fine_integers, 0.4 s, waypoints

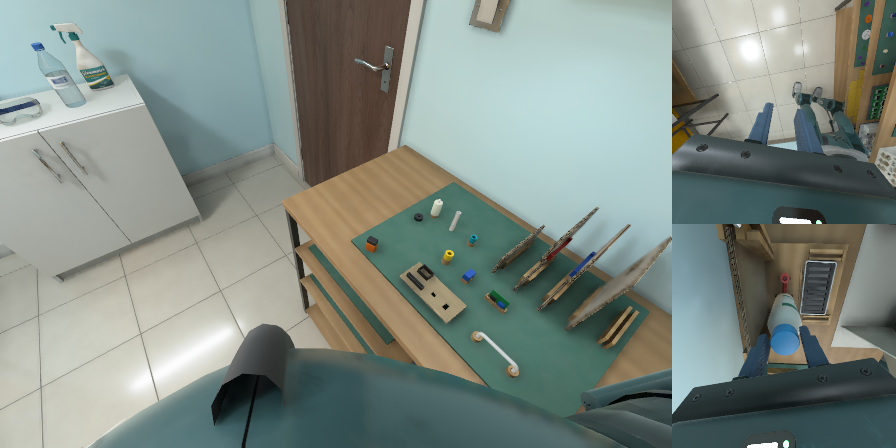R -19 -777 223, 0 0 -100, -64 77 0, 43. L 308 350 415, 0 0 -100, 0 -100 0, 31. Base. Head -12 48. Camera 106 -16 634, 65 -14 -74, -21 -98 0
-1869,-77691,22308,-10618,29545,50,4283,30785,35015,41538,-31371,-12,-11,3064,0,0,0,-2086,8394

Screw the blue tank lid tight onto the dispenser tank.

-1867,-77711,22312,-10596,29552,48,3590,30810,35014,41545,-31370,-11,-13,3065,-5,-1,2,-2089,8389
